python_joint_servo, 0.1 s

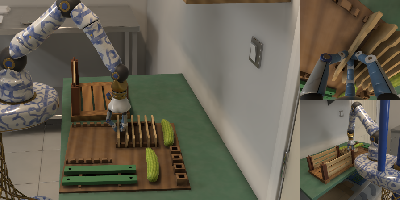R joints 10 40 -12 107 13 34 -26, 483 -151 47, -1 0 -100, 100 -8 -1, 2, tips 0 -13 146, 5 5 144, -5 5 144. Torso joints 573. Base. Camera 345 -1760 956, 15 89 -43, 99 -15 2
arm.servo_j([0.180, 0.703, -0.205, 1.869, 0.230, 0.598, -0.451])
arm.gripper.move(0.002)
arm.move_thumb(0.000, -0.013, 0.146)
arm.move_index(0.005, 0.005, 0.144)
arm.move_middle(-0.005, 0.005, 0.144)
torso.move(0.573)
base.move(0.000, 0.000, 0.000)

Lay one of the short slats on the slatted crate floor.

arm.servo_j([0.178, 0.692, -0.208, 1.870, 0.227, 0.608, -0.448])
arm.gripper.move(0.018)
arm.move_thumb(0.000, 0.010, 0.131)
arm.move_index(-0.018, -0.011, 0.123)
arm.move_middle(0.017, -0.010, 0.124)
